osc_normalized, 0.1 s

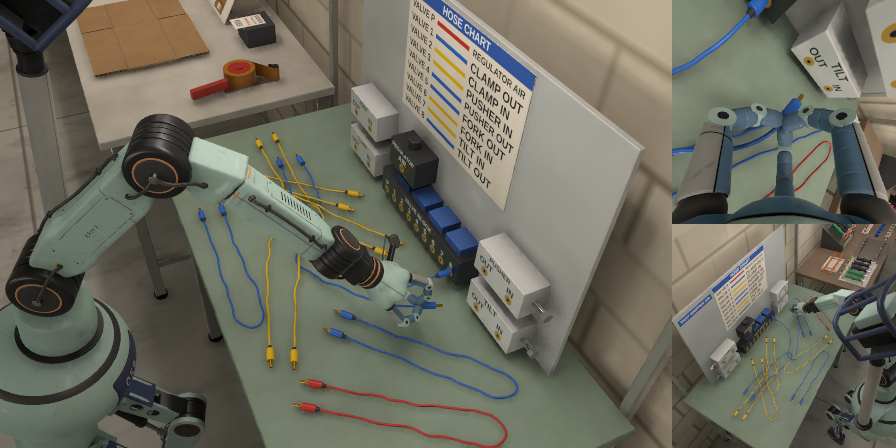R 665 18 85, 69 9 -72, 46 -82 34, 2, tips 0 -10 132, 5 3 129, -9 6 132. Base. Camera 485 -798 1105, 1 72 -70, 100 -2 0

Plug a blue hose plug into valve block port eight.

[0.077, -0.010, -0.051, -0.002, -0.018, 0.085, 1.00, 0.000, -0.008, 0.008, 0.000, 0.000, 0.000, 0.000, 0.000, 0.000, 0.000, 0.000, 0.000]
